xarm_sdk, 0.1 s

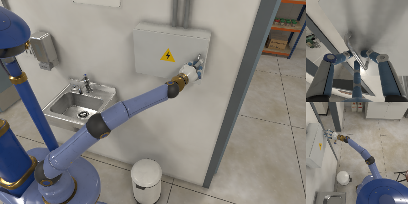R 566 615 1357, 32 95 0, -49 16 86, 22, tips 0 -18 146, 16 10 146, -17 10 146. Camera 640 -316 1909, -24 71 -66, 95 32 0
arm.set_servo_cartesian([565.7, 614.8, 1356.6, 90.0, 31.1, 161.5])
arm.set_gripper_position(130)
arm.move_thumb(0.0, -18.1, 146.2)
arm.move_index(15.9, 9.6, 146.4)
arm.move_middle(-17.1, 10.2, 146.3)

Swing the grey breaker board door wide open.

arm.set_servo_cartesian([563.9, 614.4, 1356.3, 90.0, 31.1, 161.6])
arm.set_gripper_position(83)
arm.move_thumb(0.0, -14.2, 146.2)
arm.move_index(11.9, 6.6, 146.4)
arm.move_middle(-13.1, 8.2, 146.3)
